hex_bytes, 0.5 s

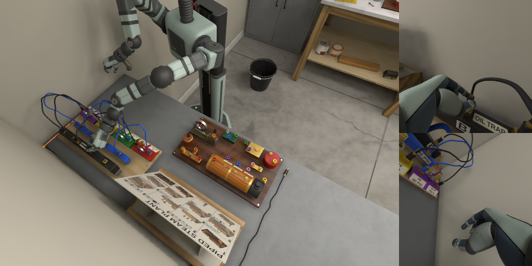R -546 837 930, -32 93 17, -93 -27 -27, 14, tips 12 21 105, 13 58 105, 6 36 62, -8 34 56. L -548 843 443, -81 55 -17, -20 1 98, 1, tips 14 -31 104, 13 -51 106, 6 -38 53, -8 -37 46. Base. Camera 994, -4 86 52, 100 5 0

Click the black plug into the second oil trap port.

800800800800800800D3E80080080080080080080080080080080080081E7FE7EC8008047F6FFF7E985984D7E07B2859800800800800800800800800800
